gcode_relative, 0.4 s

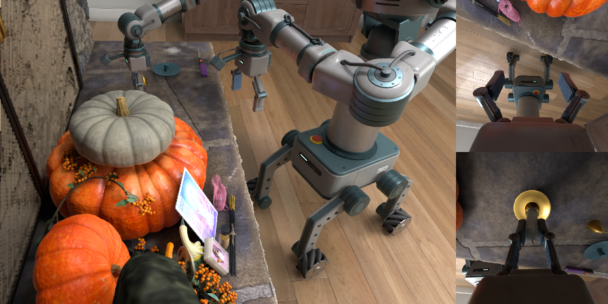R 620 -422 89, 0 1 -100, -6 -100 -1, 22. L 452 -12 253, 0 0 -100, 0 -100 0, 96. Base. Camera 889 631 737, -40 -65 -65, -88 47 7

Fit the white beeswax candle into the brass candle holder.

T1 G91 G1 X0.1 Y0.6 Z-0.3 A0.2 B0.0 C-0.1 S52.3
